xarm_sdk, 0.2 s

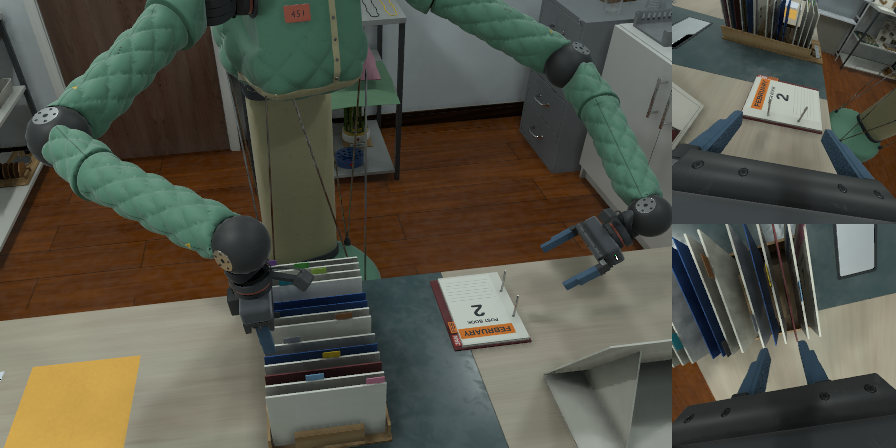R 888 -375 235, 2 9 -100, 97 -26 0, 39. L 856 282 128, -23 -81 -54, -96 27 0, 110. Base. Camera 1575 -504 1012, -74 28 -62, 38 92 -3
right.set_servo_cartesian([887.8, -375.4, 234.9, 179.9, -5.1, 74.9])
right.set_gripper_position(304)
left.set_servo_cartesian([856.4, 281.9, 127.6, 179.6, -57.2, -105.2])
left.set_gripper_position(850)
base.move(0.0, 0.0, 0.0)

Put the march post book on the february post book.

right.set_servo_cartesian([887.8, -372.0, 218.2, 179.9, -5.1, 74.9])
right.set_gripper_position(80)
left.set_servo_cartesian([856.6, 281.9, 127.3, 179.6, -57.2, -105.2])
